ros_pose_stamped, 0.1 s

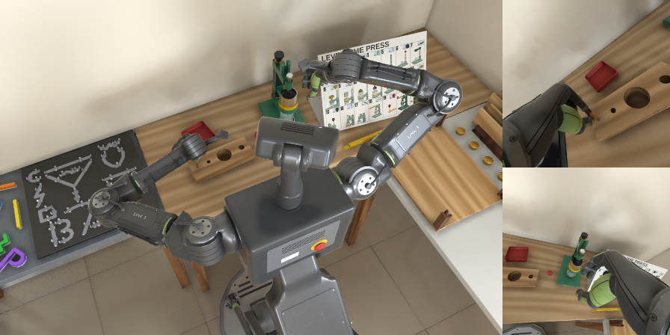R 341 -232 361, 9 24 -97, 94 -34 1, 30, tips 15 24 124, 24 70 125, 7 69 125, -10 41 66, -22 39 60. L 447 127 95, 0 -2 -100, -100 -6 1, 0, tips 15 -37 124, 16 -55 126, 7 -44 65, -9 -41 58, -21 -40 52. Base. Camera -429 274 1309, 52 -21 -83, -41 -91 -3
right_pose: {position: {x: 0.3413, y: -0.2315, z: 0.3610}, orientation: {x: -0.812, y: -0.569, z: -0.107, w: 0.071}}
right_gripper: {position: 0.0302}
right_thumb: {thumb_x: 0.0152, thumb_y: 0.0243, thumb_z: 0.1242}
right_index: {index_x: 0.0236, index_y: 0.0695, index_z: 0.1255}
right_middle: {middle_x: 0.0065, middle_y: 0.0694, middle_z: 0.1248}
right_ring: {ring_x: -0.0100, ring_y: 0.0406, ring_z: 0.0658}
right_little: {little_x: -0.0216, little_y: 0.0387, little_z: 0.0597}
left_pose: {position: {x: 0.4474, y: 0.1271, z: 0.0953}, orientation: {x: 0.727, y: -0.687, z: 0.005, w: 0.009}}
left_gripper: {position: 0.0000}
left_thumb: {thumb_x: 0.0152, thumb_y: -0.0367, thumb_z: 0.1242}
left_index: {index_x: 0.0162, index_y: -0.0545, index_z: 0.1256}
left_middle: {middle_x: 0.0065, middle_y: -0.0441, middle_z: 0.0648}
left_ring: {ring_x: -0.0094, ring_y: -0.0406, ring_z: 0.0581}
left_little: {little_x: -0.0212, little_y: -0.0401, little_z: 0.0524}
base: {forward: 0.0000, left: 0.0000, turn_left: 0.000}

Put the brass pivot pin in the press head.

right_pose: {position: {x: 0.3412, y: -0.2319, z: 0.3611}, orientation: {x: -0.812, y: -0.569, z: -0.108, w: 0.071}}
right_gripper: {position: 0.0297}
right_thumb: {thumb_x: 0.0152, thumb_y: 0.0237, thumb_z: 0.1242}
right_index: {index_x: 0.0236, index_y: 0.0699, index_z: 0.1252}
right_middle: {middle_x: 0.0065, middle_y: 0.0695, middle_z: 0.1248}
right_ring: {ring_x: -0.0101, ring_y: 0.0410, ring_z: 0.0657}
right_little: {little_x: -0.0213, little_y: 0.0387, little_z: 0.0597}
left_pose: {position: {x: 0.4522, y: 0.1131, z: 0.1265}, orientation: {x: 0.729, y: -0.683, z: 0.021, w: 0.042}}
left_thumb: {thumb_x: 0.0167, thumb_y: -0.0442, thumb_z: 0.1225}
left_index: {index_x: 0.0172, index_y: -0.0467, index_z: 0.1229}
left_middle: {middle_x: 0.0065, middle_y: -0.0450, middle_z: 0.0638}
left_ring: {ring_x: -0.0104, ring_y: -0.0416, ring_z: 0.0571}
left_little: {little_x: -0.0210, little_y: -0.0403, little_z: 0.0522}
base: {forward: 0.0000, left: -0.0001, turn_left: 0.000}
